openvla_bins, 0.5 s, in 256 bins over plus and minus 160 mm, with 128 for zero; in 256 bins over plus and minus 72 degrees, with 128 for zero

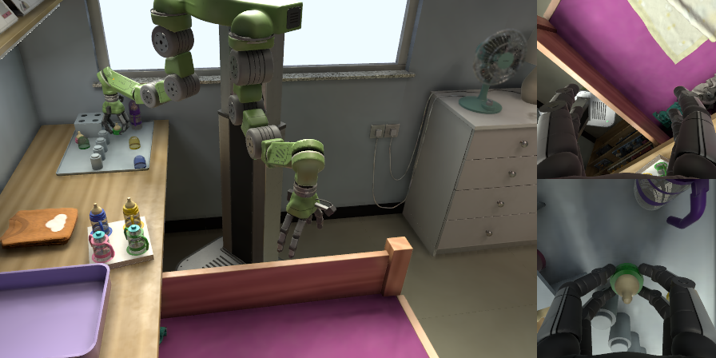R -706 -230 2034, -3 84 54, 99 11 -12, 31, tips 19 -22 147, 18 25 147, -18 23 147, -18 -23 147. L 90 158 1206, -3 84 54, -58 43 -69, 126, tips 18 74 147, 18 -74 147, -18 -74 147, -18 74 147. Base. Camera 977, 3 -84 -54

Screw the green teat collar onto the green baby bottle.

126 110 111 128 126 127 32 128 128 128 128 128 128 128 128 128 128 128 128 128 128 128 128 128 128 255 128 128 128 128 128 128 128 128 128 128 128 128 128 128 128
